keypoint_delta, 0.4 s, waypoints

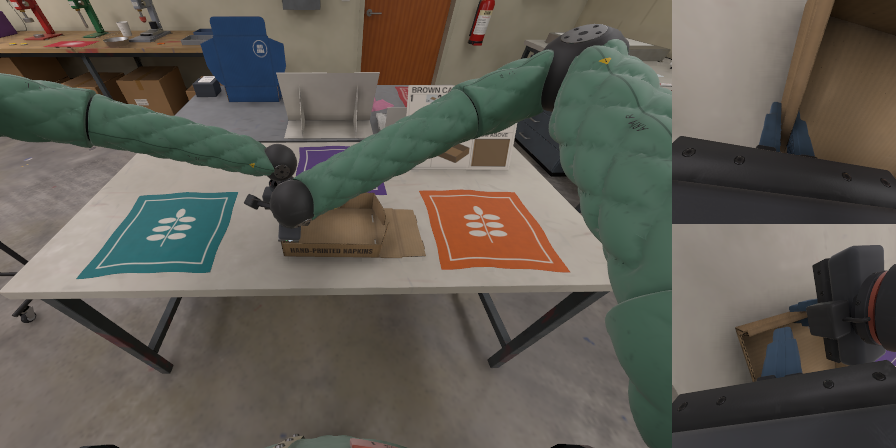R -126 490 479, -23 81 53, 2 -55 84, 0. L -139 555 551, 0 100 0, 100 0 -2, 8. Base. Head 0 45. Camera 586, 0 71 70, 100 0 0

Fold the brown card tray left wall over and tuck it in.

R492503500500499500500499500 L500500500496500501505500501 B500500500 E500499
